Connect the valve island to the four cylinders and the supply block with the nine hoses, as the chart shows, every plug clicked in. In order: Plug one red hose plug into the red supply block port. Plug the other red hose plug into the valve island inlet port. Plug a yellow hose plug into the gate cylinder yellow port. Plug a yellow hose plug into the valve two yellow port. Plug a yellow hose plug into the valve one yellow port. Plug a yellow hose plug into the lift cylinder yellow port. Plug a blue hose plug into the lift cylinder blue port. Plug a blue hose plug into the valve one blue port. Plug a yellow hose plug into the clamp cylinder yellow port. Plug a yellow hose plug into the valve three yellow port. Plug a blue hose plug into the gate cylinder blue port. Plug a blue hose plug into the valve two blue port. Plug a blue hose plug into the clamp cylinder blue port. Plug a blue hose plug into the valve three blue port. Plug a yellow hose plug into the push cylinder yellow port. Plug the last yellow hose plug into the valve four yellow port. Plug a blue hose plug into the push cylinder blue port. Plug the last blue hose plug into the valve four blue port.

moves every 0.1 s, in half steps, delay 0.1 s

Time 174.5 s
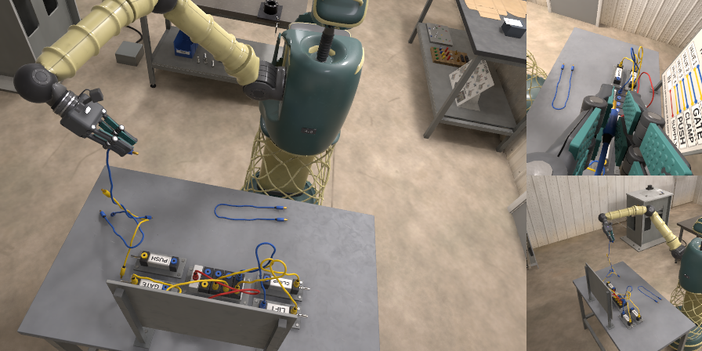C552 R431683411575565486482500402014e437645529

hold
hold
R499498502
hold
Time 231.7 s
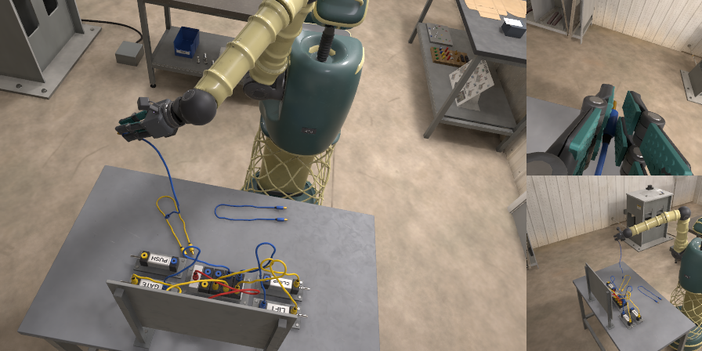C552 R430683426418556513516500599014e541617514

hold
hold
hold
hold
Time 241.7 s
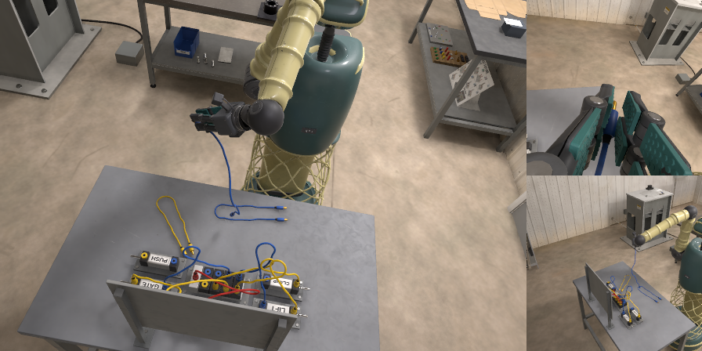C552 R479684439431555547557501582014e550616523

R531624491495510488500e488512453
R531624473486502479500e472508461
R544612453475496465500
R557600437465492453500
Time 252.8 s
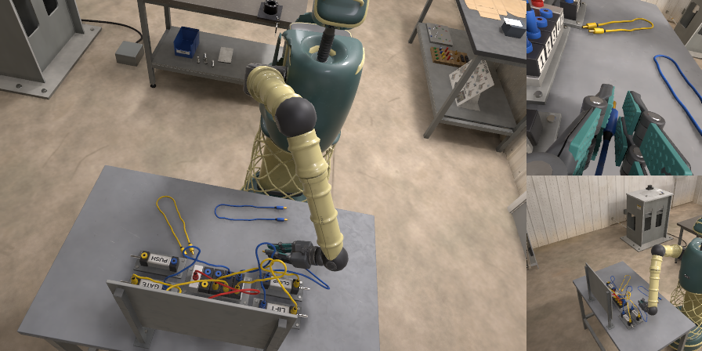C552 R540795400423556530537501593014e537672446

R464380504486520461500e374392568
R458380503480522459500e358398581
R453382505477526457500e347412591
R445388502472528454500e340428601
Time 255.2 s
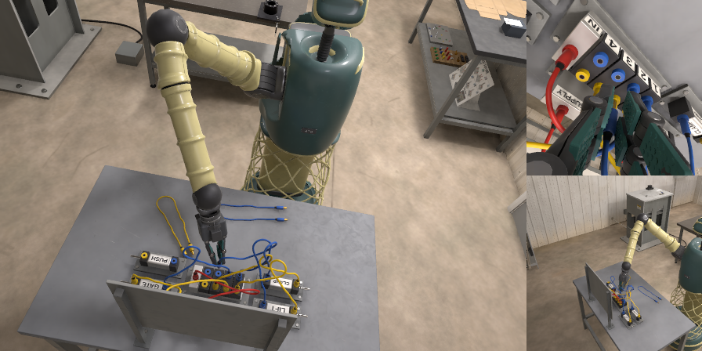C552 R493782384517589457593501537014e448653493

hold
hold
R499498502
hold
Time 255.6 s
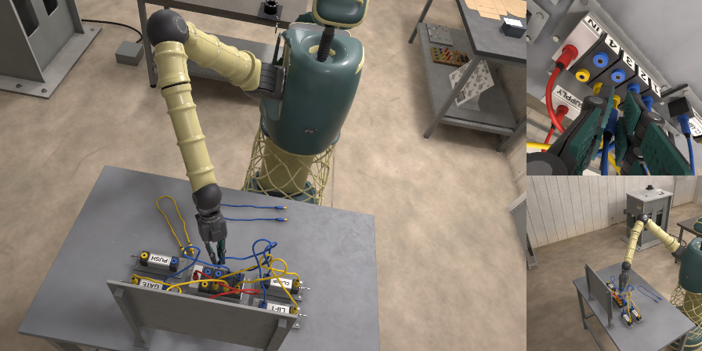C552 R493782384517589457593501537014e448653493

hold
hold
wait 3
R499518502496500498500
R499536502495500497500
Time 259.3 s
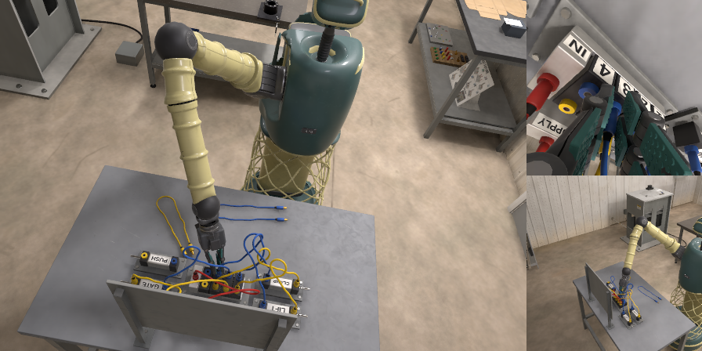C552 R492798384518587455593500538014e456655483

hold
R500500500500500500500
hold
R499484506
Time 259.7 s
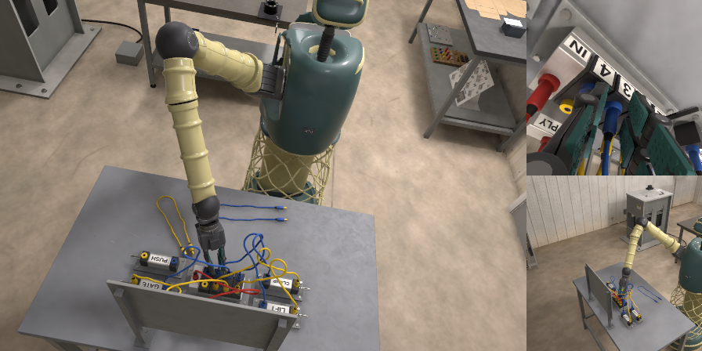C552 R492798384518587455593500537025e456655483

R495454518e469486547
R490438529505510503500
R486442536513528505500
R490464529524544505500
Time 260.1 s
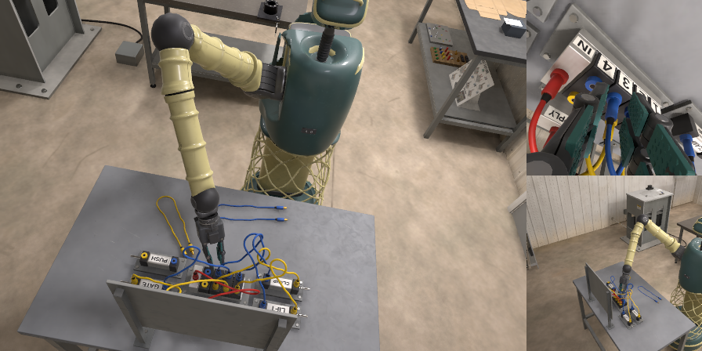C552 R490789389515589456595500531025e457647491

R492488521531556505500
R488506514535560502500
R487512513534562499500e548500462
R488514510534562495500e525514463
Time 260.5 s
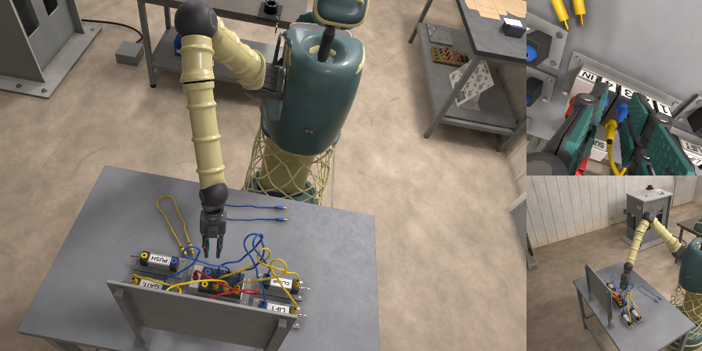C552 R487786393498597475600499490025e472642486

R489514508532562489500e510522462
R490514506531560487500e495528466
R487514504530560484500e480534472
R484514505528560480500e465538480
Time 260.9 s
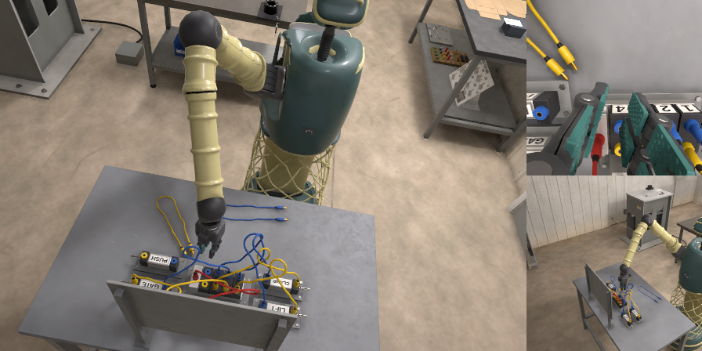C552 R485789395500600499584499446025e471648479

R481512506524560479500e454538490
R480512508522560475500
R479510507518560473500
R476510508515560470500
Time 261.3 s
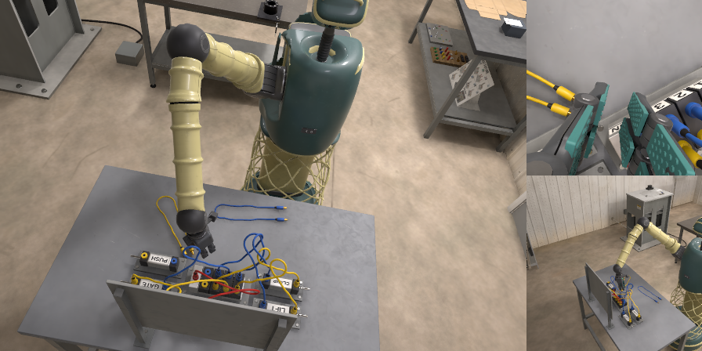C552 R481792397521597512551500414025e460656479

R475510510510560467500
R474508512507560468500
R473506513503560468500e407538561
R473508513499562466500e399544577
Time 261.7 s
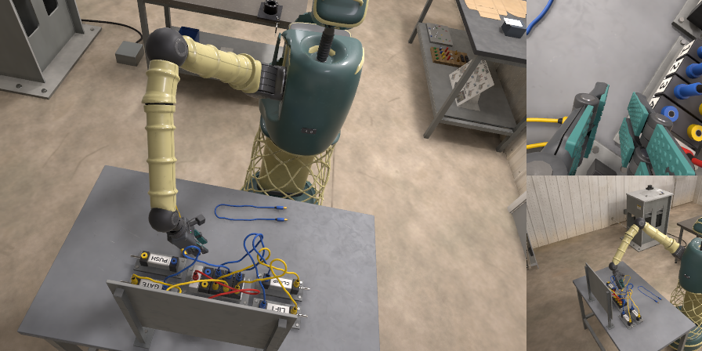C552 R475794399547588503507500400025e441664488

R472508515495560466500e399548586
R473508513492560467500e399554597
R471510517488560470500
R473512518485560472500e407572614
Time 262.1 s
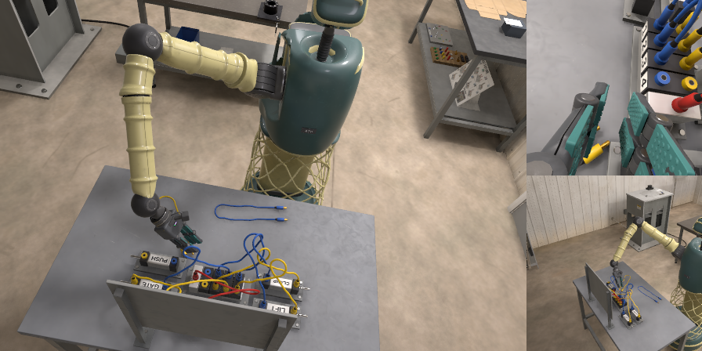C552 R469796402563574474462500408025e420675509

R474512516482556473500e417576611
R478512513480552477518e427584604
R478514512482544482500e433594601
R480514512484538487500e440608597
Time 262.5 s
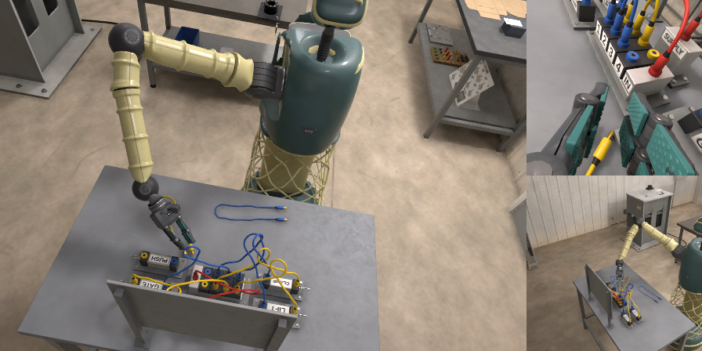C552 R464799404559558444431500428025e407688526

R487510509487530491500e452608581
R490508506490522493500
R495506502495514497500
hold
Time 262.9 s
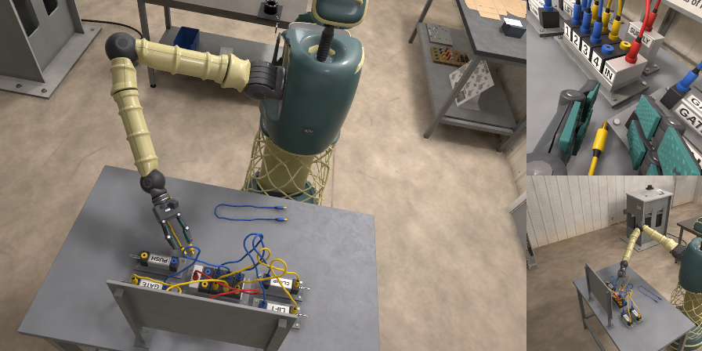C552 R460802406547547425415501447043e396712545

hold
hold
hold
R502498501
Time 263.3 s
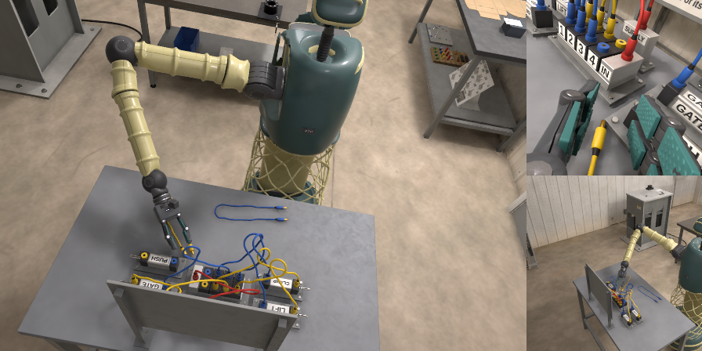C552 R460802406546547425415500448043e396713546

R502500501
hold
hold
R504498500
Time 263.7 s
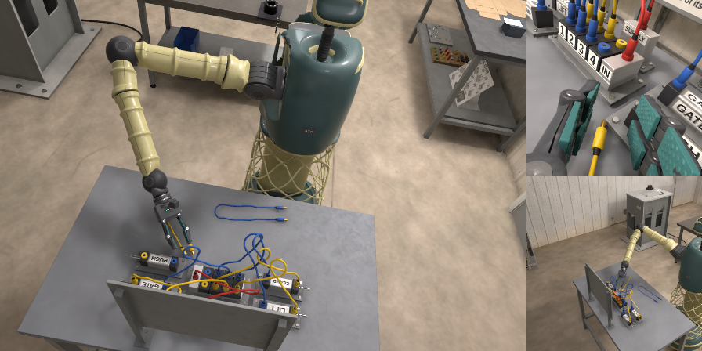C552 R460802406546547425415500448043e396713546

hold
R499504506498500499478
R493514519498502499500
R490518524
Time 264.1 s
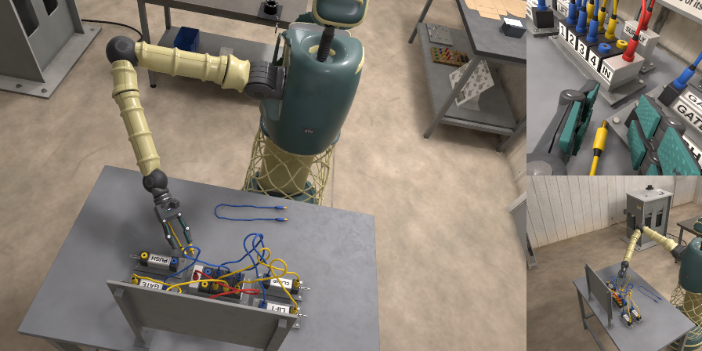C552 R460803407546546424415500448033e395716548

R493518523500502500500
R496516521e499502515
R496518516e501496503
R495524509e498512499
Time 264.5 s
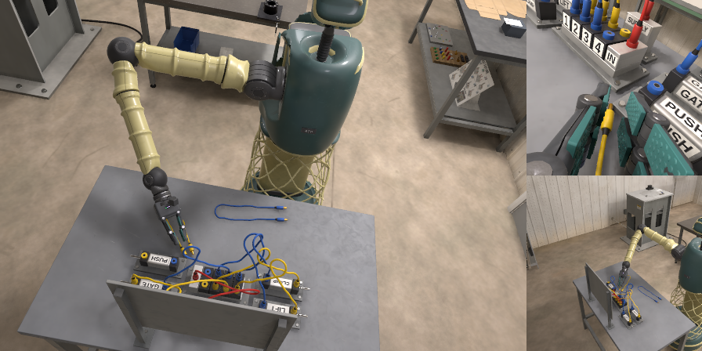C552 R458807412545546424414500449021e395717552

R498532504e496528500
R500526500e496524498
R503516495502502501503e498518495
R512504486e497524492
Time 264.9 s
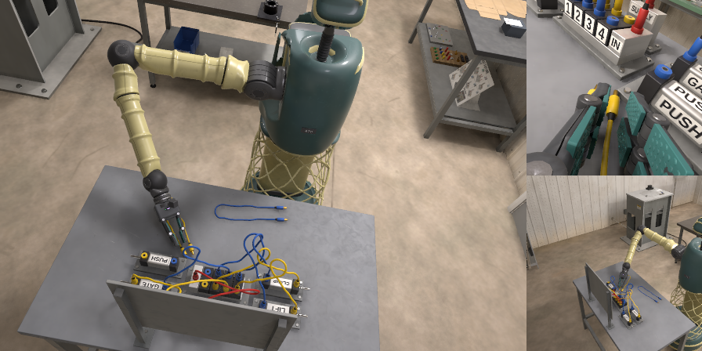C552 R457813413545546424414500449021e394722551

R518500478500502500500e497526487
R515498474e500512478
R512500477500498500500e502500474
R507498486e502496483
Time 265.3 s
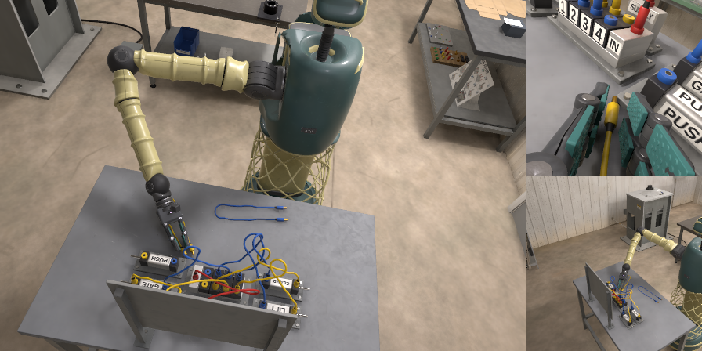C552 R460813409544547423413500450024e394726548

R504498496
hold
hold
R503500499
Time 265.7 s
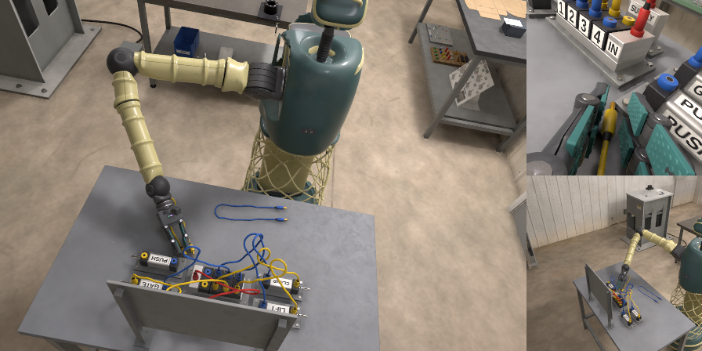C552 R461813407545547424414500449024e394725546

hold
R500502500
R499502502
R501502503
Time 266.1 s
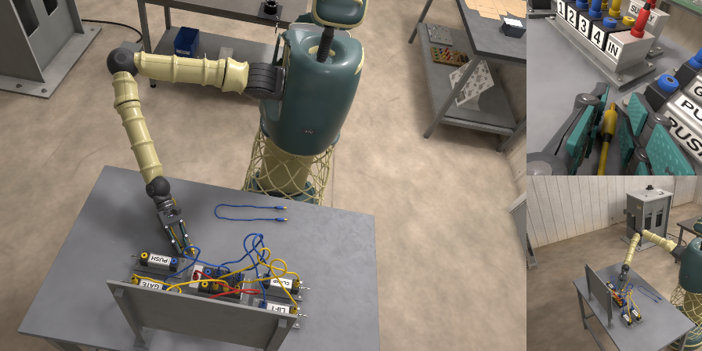C552 R461813407545546424414500449024e394725546

hold
hold
R502500501499500502484
hold
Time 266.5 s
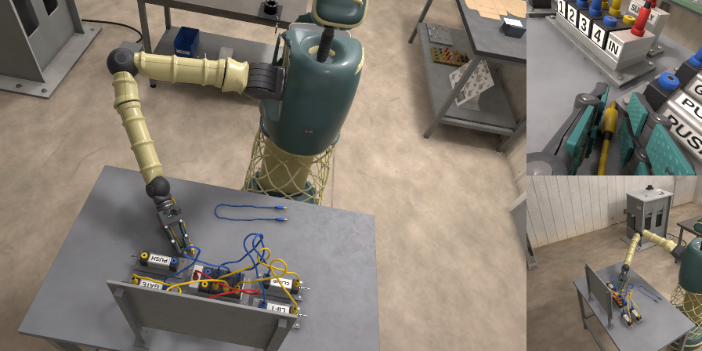C552 R461814407545546424414500449024e394726546

hold
hold
R501498498
hold
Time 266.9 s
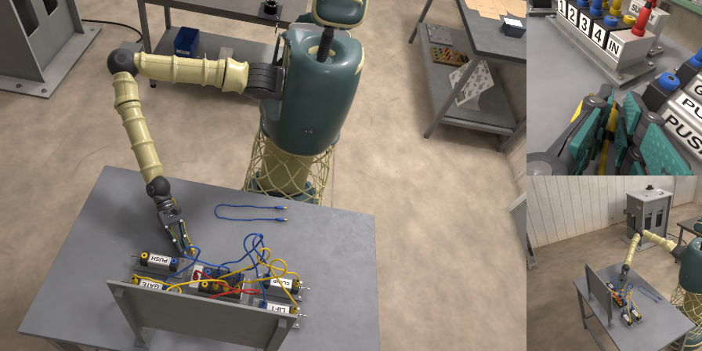C552 R461814407545546424414500449014e394726546

hold
hold
R502500501500500500500
R502488501
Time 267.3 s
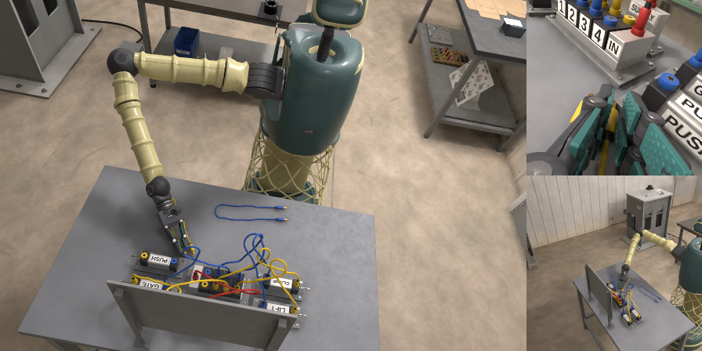C552 R461814407545547424414500449014e394726546

R503468504502498501500
R503452504
R503454508505496503500
R501470521510492507500
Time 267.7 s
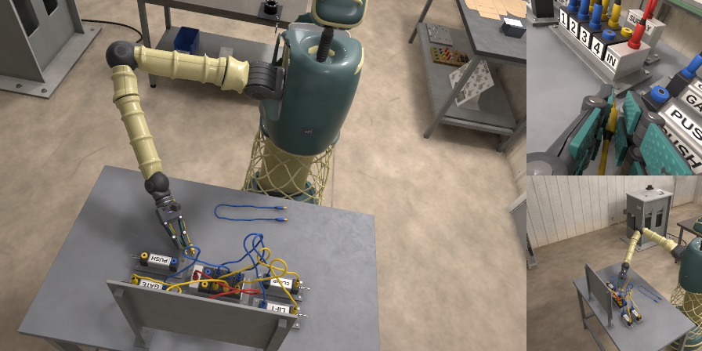C552 R461806408546548425415500448014e396713544

R500482531515488510500
R498486535517486511500e554360447
R496486534516484513500e560370447
R495488536516484513500e566382448
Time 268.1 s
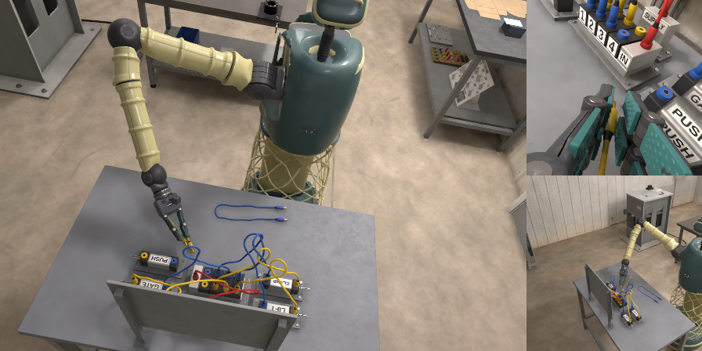C552 R460802414548558434419499441014e403691538

R495490540520482514500e578384443
R496490543523478521500e591380436
R495492545524476523500e595392431
R494492544526474524500e599406433
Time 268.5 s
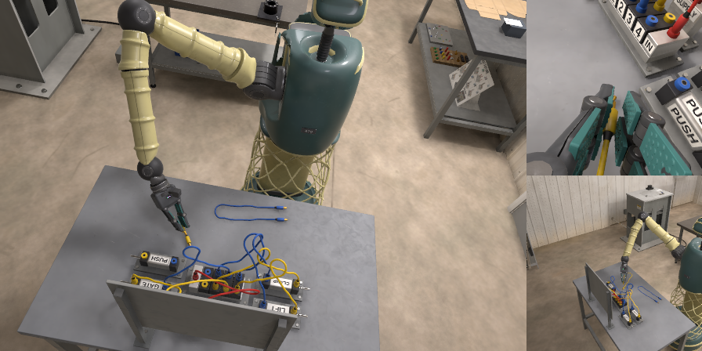C552 R458800424547575453430499428014e424661524

R487488534528470530500e609412425
R481484524528468534500e621418420
R475478505528466541500e629430413
R470472480529460548500e637446401
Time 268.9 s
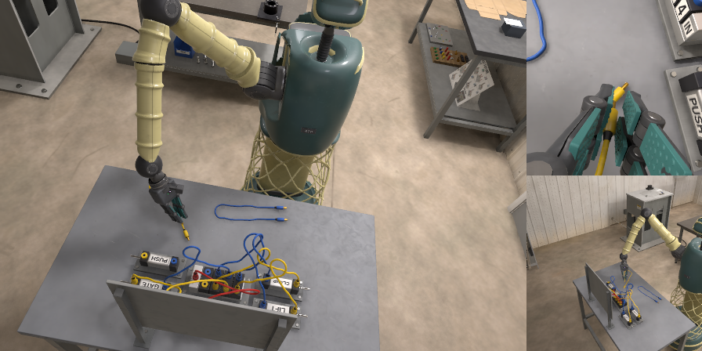C552 R453796430534592479449499414014e448644509

R463470452527458554500e635464396
R464476435520460553500e633482397
R464478424516460553500e644494391
R466478416512460555500e660508388
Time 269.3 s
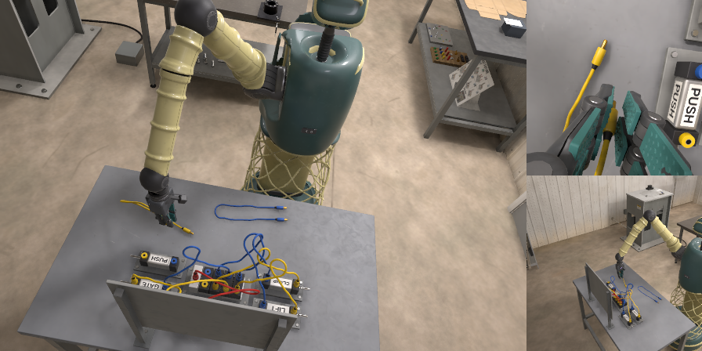C552 R445789417499600500477499403014e476639487

R467480410507460557500e660520395
R469484415503464553500
R473488426500468545500
R481492444499476533500
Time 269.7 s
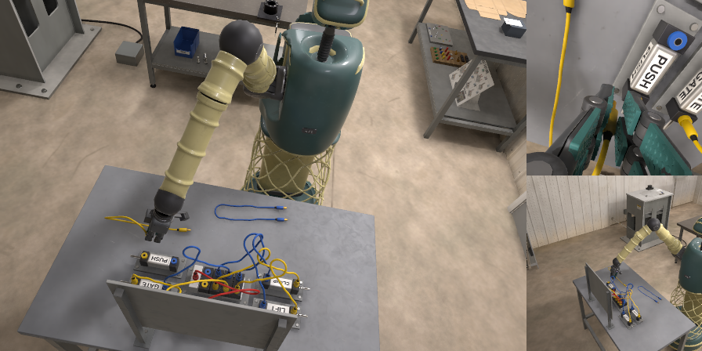C552 R438785401466594499501499400014e500642472

R490496462498484521500
R495498479498492513500
hold
hold
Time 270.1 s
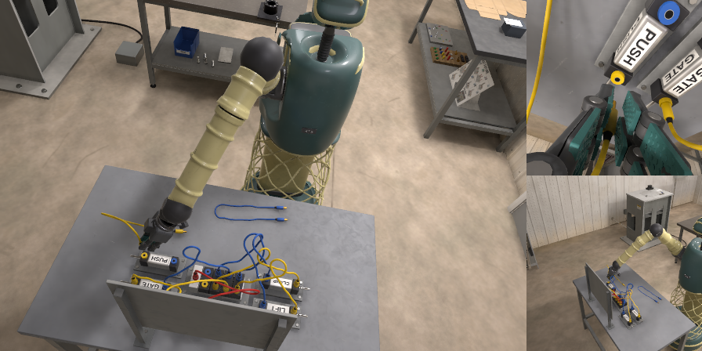C552 R436784394454588494511499401014e516648463

R500500500500498500500
R499500502
hold
hold
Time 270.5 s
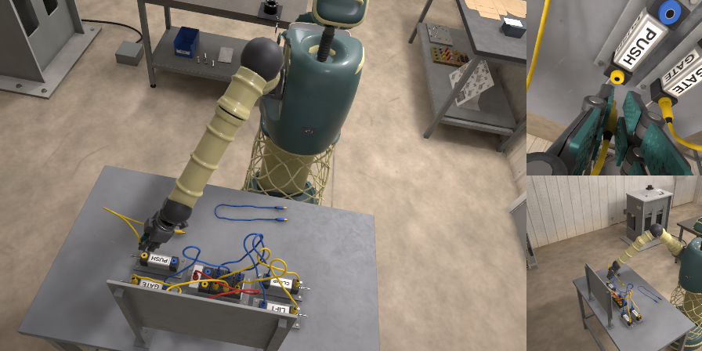C552 R436784394454588494512499401014e515648464

hold
hold
R500514500501500503500
R500530500502500505500
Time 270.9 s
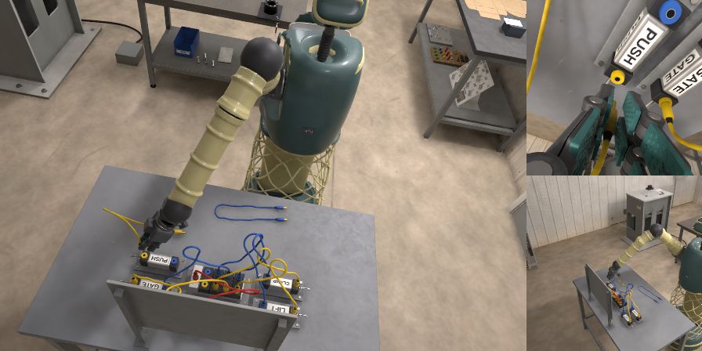C552 R435785394454588494512499401014e515648464

R500538500
R502536501
R502528501
R502522501
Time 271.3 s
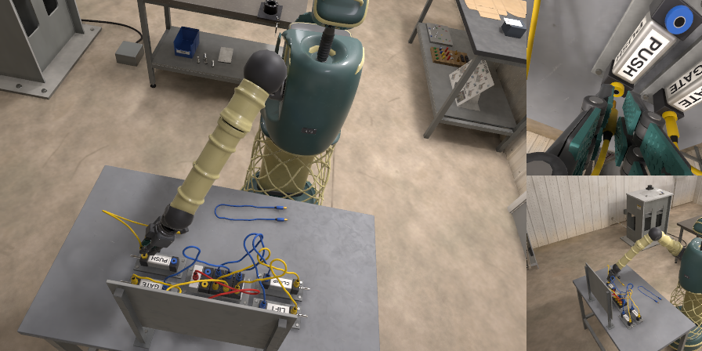C552 R435793394452587495512501401014e518653458

R502514501
R503508499
R503504499
R502504501
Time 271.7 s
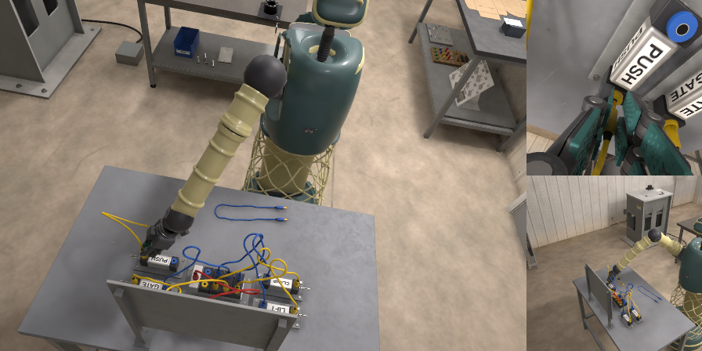C552 R436796394452587495512500401014e518656456

R499506502
R499508502
hold
hold
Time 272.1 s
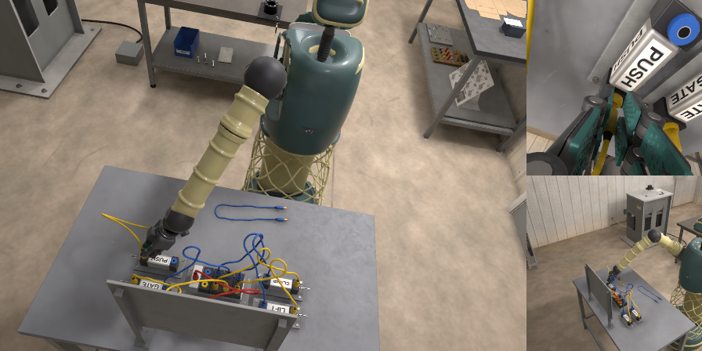C552 R436797394451587494512500401014e519657455

hold
hold
R500512500
R499522502
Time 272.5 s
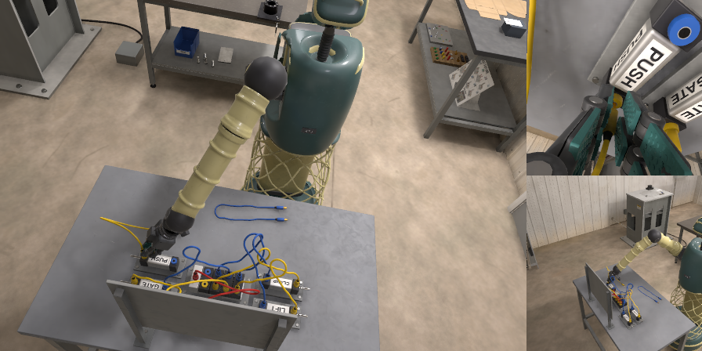C552 R436797394451587494512500401014e519657455

R499528502
R499528502
R499526502
R499518502502502496500
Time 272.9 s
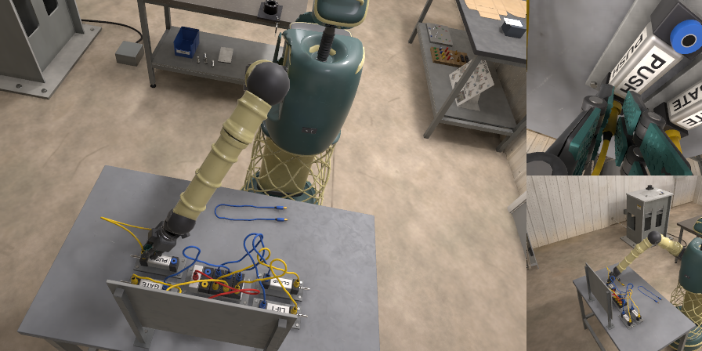C552 R436800394450586494512500401014e521660453

R499510502
R500504500
R500500500502500496500
R502498501
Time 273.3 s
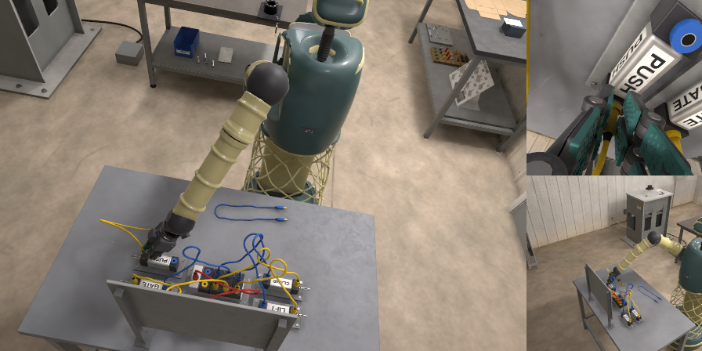C552 R436800394451587495512500401014e520659453

hold
hold
R502498501500500500511
hold
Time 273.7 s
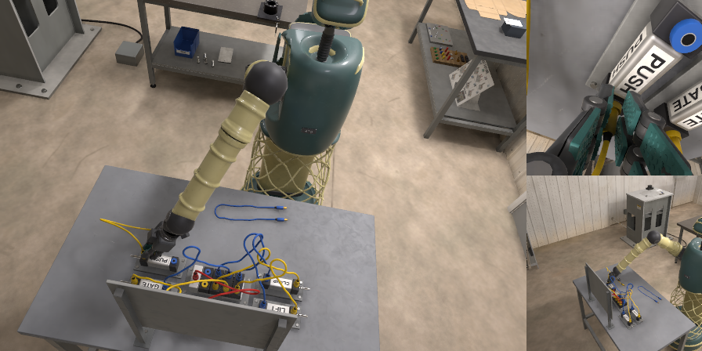C552 R436800394451587494512500401014e519659454

hold
R499498502
R505484503e494486513
R519458503e504466527
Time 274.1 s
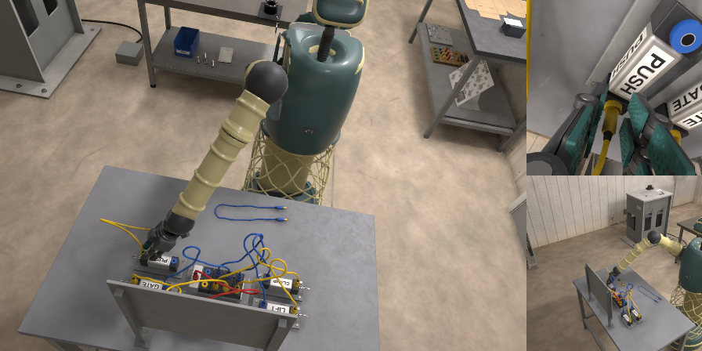C552 R436798394451587495512500401025e519658455

R529440510501500489500e480446548
R534442522504502470500e415428576
R529464532506502454500e358436585
R516494535507500445500e339464575
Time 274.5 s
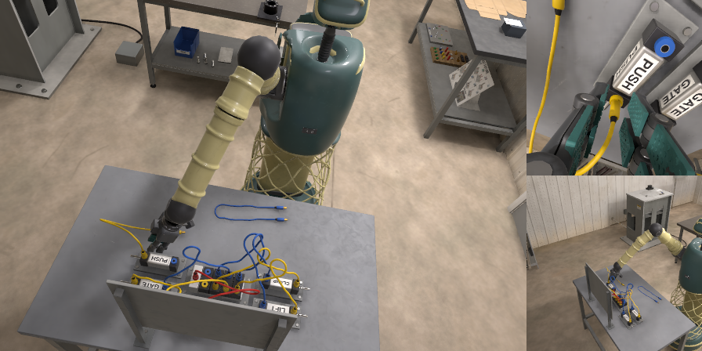C552 R442788398464593496511500401025e512648464

R512512535507500441500e338494564
R512518538507502437500e341516557
R513518545507502432500e350532548
R510516547506502429500e368542539
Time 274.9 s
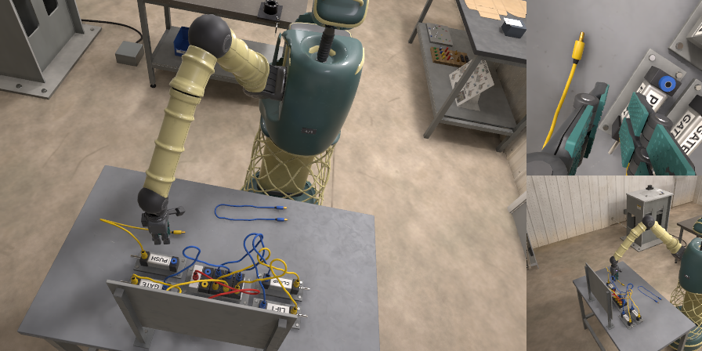C552 R446791407513599503510501401025e472646480

R510516547505502428500e382552530
R512514547506502431500e375564535
R514512547506502431500e366578544
R512514547506502431500e367594545
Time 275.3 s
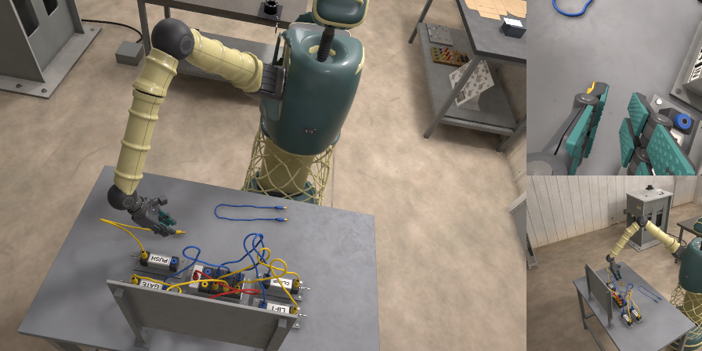C552 R448794417560580506509500400025e446659488

R511520544506502434517
R509522531506500440500
R506524519504500448500
R499524506504498462500
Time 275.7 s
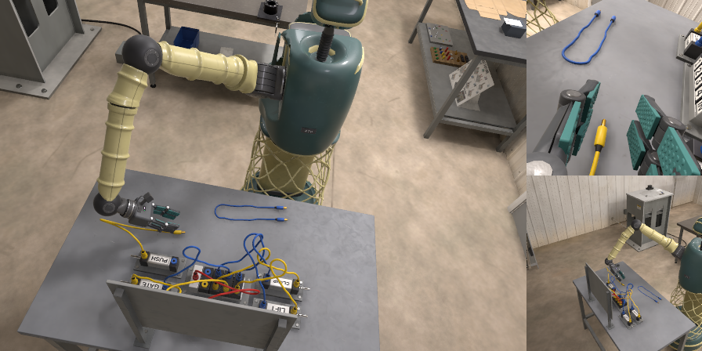C552 R450798424586550508509500400042e428675493

R496520496502496474500
R497512492501496485500
R500506496
R503500499
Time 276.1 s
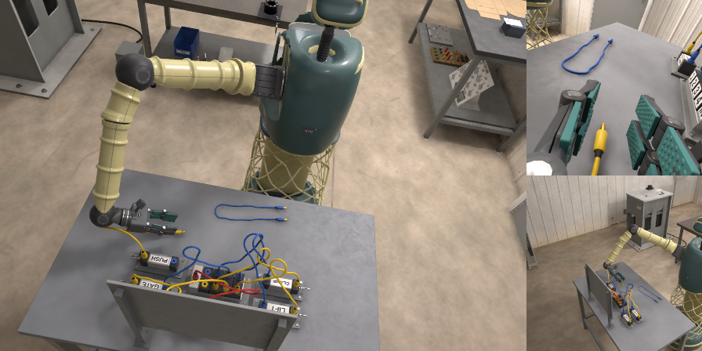C552 R449802423593534511512500401042e421691491

hold
R503500499
hold
hold
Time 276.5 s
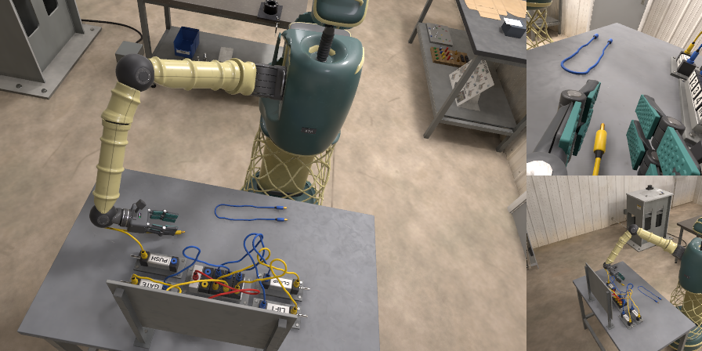C552 R449802423593534511512500401042e421691491

hold
hold
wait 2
R503518504500494500489
R502536505500488500500
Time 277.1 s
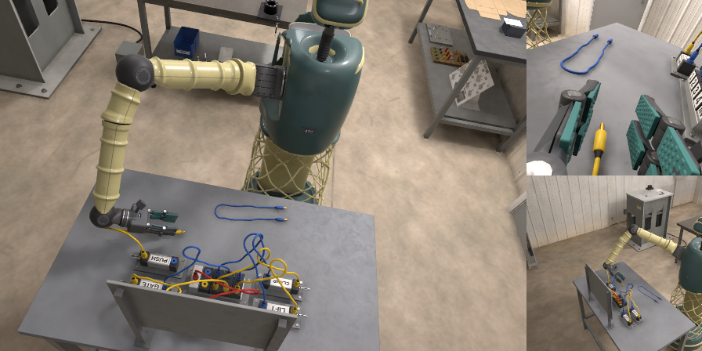C552 R450803423593534513513500401042e422692490

R502542501
R502536501500496500500
R503526504
R502516501
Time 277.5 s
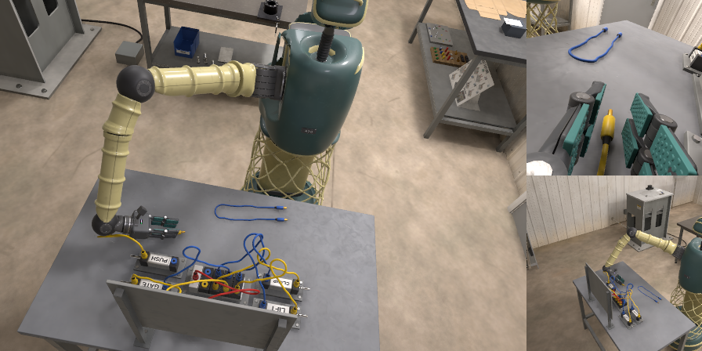C552 R450811424592534517518500402031e422698485

hold
R503500499
hold
hold
